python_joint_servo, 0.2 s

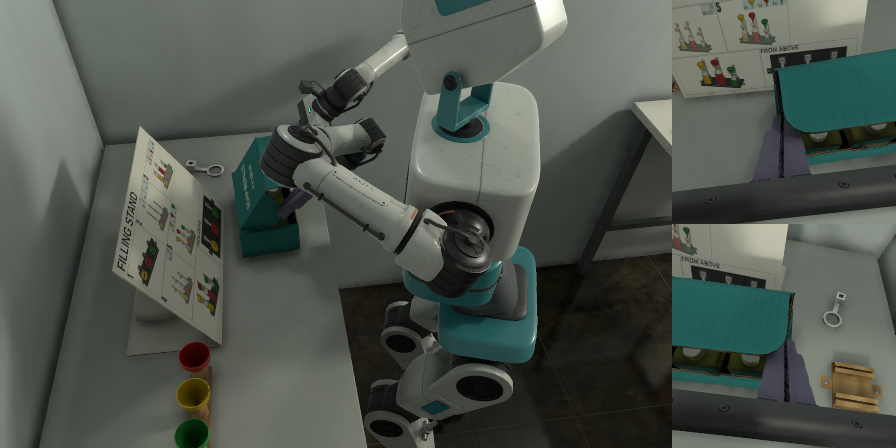R joints 86 72 -94 134 -132 51 53, 495 -202 128, 67 29 -68, 39 -92 0, 2. L joints 109 -12 -109 107 -107 98 141, 419 -24 124, 66 29 -69, 40 -92 0, 2. Torso joints 320. Base. Camera 101 872 1041, 15 -68 -71, -98 -22 0
right.servo_j([1.494, 1.260, -1.643, 2.330, -2.310, 0.890, 0.928])
right.gripper.move(0.002)
left.servo_j([1.909, -0.215, -1.909, 1.863, -1.871, 1.716, 2.465])
left.gripper.move(0.002)
torso.move(0.320)
base.move(0.000, 0.000, 0.000)

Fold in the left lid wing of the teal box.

right.servo_j([1.494, 1.251, -1.646, 2.321, -2.300, 0.897, 0.924])
right.gripper.move(0.000)
left.servo_j([1.909, -0.213, -1.908, 1.869, -1.875, 1.714, 2.469])
left.gripper.move(0.000)
